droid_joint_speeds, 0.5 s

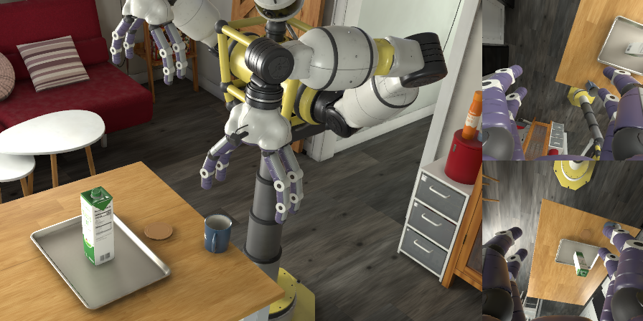R joints 133 10 -92 75 -50 105 141, 580 1 1375, 0 0 -100, -31 95 0, 187, tips 29 -107 235, 29 106 235, -29 106 235, -29 -106 235. L joints -19 138 24 79 -49 91 -62, 668 645 1311, 7 4 -100, 32 -95 -1, 188, tips 29 107 235, 29 -107 235, -29 -107 235, -29 107 235. Torso joints 607. Camera 1496 1603 2185, -54 -66 -53, -80 60 8

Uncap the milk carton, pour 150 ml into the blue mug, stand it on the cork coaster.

[-0.01, -0.06, -0.15, -0.08, -0.02, -0.10, 0.06, 0.22, 0.000, 0.022, 0.000, 0.000, -0.037, 0.000, 0.000, -0.037, 0.000, 0.000, 0.039, 0.000, 0.64, -0.49, -0.38, 0.90, -0.77, -0.69, 0.38, 0.22, 0.000, -0.022, 0.001, 0.000, 0.038, 0.001, 0.000, 0.038, 0.001, 0.000, -0.038, 0.001, 0.000]
